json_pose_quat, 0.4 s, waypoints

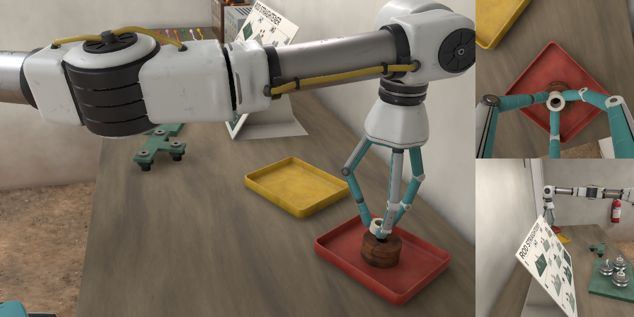R 585 -678 59, 0 -1 -100, 27 -96 1, 21, tips 0 -16 198, 15 9 199, -15 8 198. Base. Camera 72 -1002 465, 53 71 -46, 80 -60 0
{"arm": {"position": [0.585, -0.678, 0.059], "rotation": [0.003, 0.991, 0.135, 0.000], "gripper": 0.021, "thumb": [0.000, -0.016, 0.198], "index": [0.015, 0.009, 0.199], "middle": [-0.015, 0.008, 0.198]}, "base": [0.000, 0.000, 0.000]}

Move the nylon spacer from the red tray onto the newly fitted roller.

{"arm": {"position": [0.587, -0.565, 0.074], "rotation": [0.002, 0.991, 0.135, 0.000], "gripper": 0.006, "thumb": [0.000, 0.001, 0.193], "index": [-0.010, -0.006, 0.188], "middle": [0.009, -0.004, 0.189]}}
